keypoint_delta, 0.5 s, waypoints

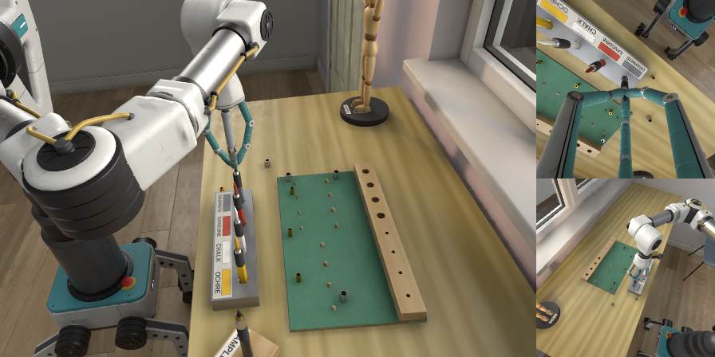R -113 525 673, 0 100 0, -18 0 98, 1, tips 0 -7 199, 4 3 199, -8 4 199. Base. Camera 1411, -5 65 76, 100 8 0

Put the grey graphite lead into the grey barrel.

R500513499499500506500500497t500501500i500501500m500500500 B500500500
